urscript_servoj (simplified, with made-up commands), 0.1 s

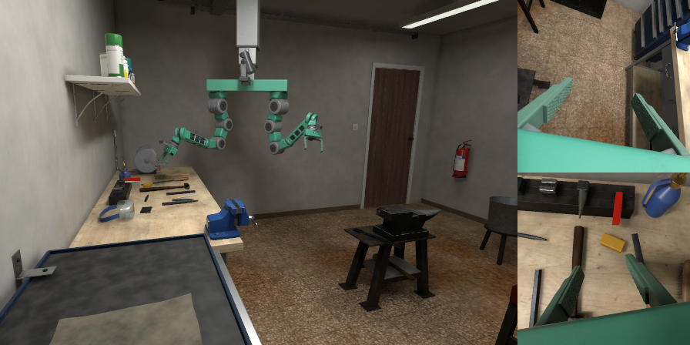R joints 28 -27 44 93 12 -97 -135, 399 -532 1022, 28 -48 -83, -74 -66 13, 71. L joints 53 -20 23 129 75 -129 -153, 325 484 1141, 62 5 -78, 29 -94 17, 104. Torso joints 435. Base. Camera 2357 333 1372, -98 -10 -19, -11 99 1
right: servoj([0.4963, -0.4744, 0.7735, 1.6201, 0.2123, -1.6850, -2.3556])
right: rq_move(80)
left: servoj([0.9319, -0.3507, 0.3975, 2.2599, 1.3107, -2.2507, -2.6682])
left: rq_move(0)
set_torso([0.435])
set_base([0.000, 0.000, 0.0000])

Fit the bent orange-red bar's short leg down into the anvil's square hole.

right: servoj([0.5570, -0.4139, 0.7099, 1.5647, 0.0744, -1.4963, -2.3127])
left: servoj([0.9310, -0.3508, 0.3972, 2.2603, 1.3093, -2.2499, -2.6682])
set_base([0.000, 0.000, 0.0004])
